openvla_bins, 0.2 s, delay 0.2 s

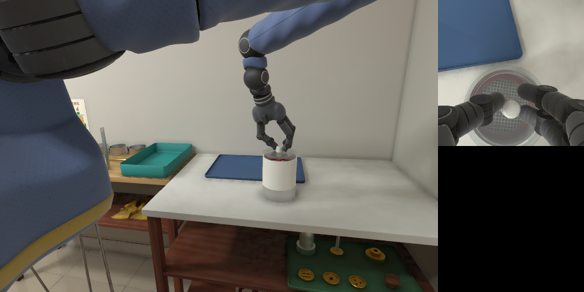R 216 -7 929, 39 77 51, 84 -7 -53, 15, tips 0 -19 176, 15 17 177, -15 20 179. Base. Camera 461, -4 -96 -28

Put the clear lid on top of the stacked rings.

128 131 129 128 128 128 1 128 128 128 128 128 128 128 128 128 128 128 128
